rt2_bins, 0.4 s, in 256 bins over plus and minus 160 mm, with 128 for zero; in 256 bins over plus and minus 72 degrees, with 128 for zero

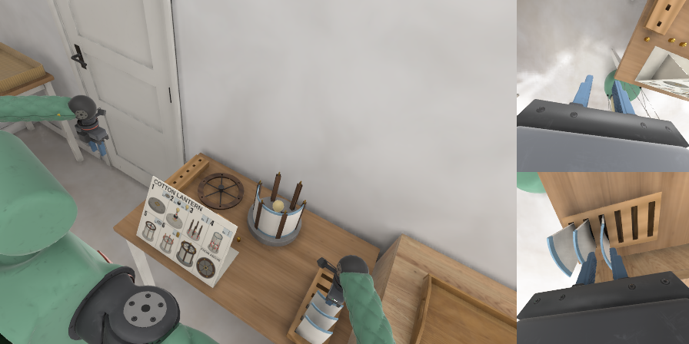R 511 -591 983, 0 0 -100, 100 -2 0, 25. L 504 454 1082, 0 0 -100, 7 -100 0, 36. Base. Camera 2 -463 1981, 63 26 -73, 49 -86 11

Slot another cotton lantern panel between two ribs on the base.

0 128 129 102 128 128 128 196 128 128 128 128 128 128 171 128 128 128
